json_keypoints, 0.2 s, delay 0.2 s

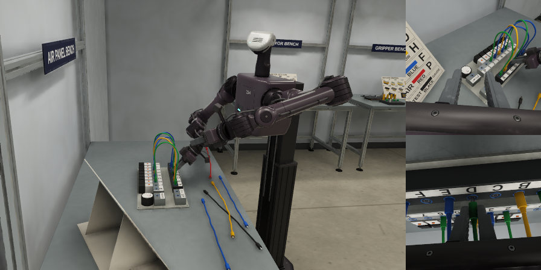R 456 -69 72, 67 -12 -73, 19 98 1, 12. L 498 311 346, 44 -76 -47, -87 -50 0, 33. Base. Camera 947 1416 742, -37 -88 -30, -93 38 5
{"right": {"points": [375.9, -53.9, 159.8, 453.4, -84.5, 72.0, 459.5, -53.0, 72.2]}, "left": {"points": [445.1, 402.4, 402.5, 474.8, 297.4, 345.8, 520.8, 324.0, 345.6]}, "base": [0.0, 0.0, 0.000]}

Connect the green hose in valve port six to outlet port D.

{"right": {"points": [376.6, -54.2, 151.0, 454.7, -78.6, 62.7, 458.5, -58.9, 62.9]}, "left": {"points": [445.0, 402.5, 402.5, 474.7, 297.5, 345.9, 520.7, 324.1, 345.6]}, "base": [0.1, -0.1, 0.000]}
